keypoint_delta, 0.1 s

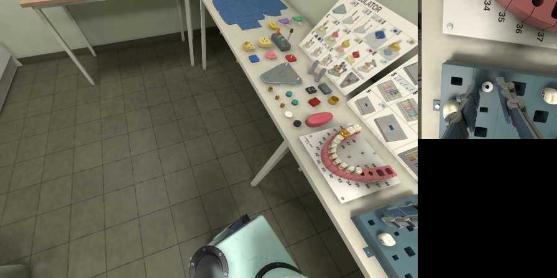R 544 547 48, 0 100 0, 78 0 63, 29. Base. Camera 614, 0 87 49, 100 0 0

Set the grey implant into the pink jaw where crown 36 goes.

R499510500502499500501499500 B500500500
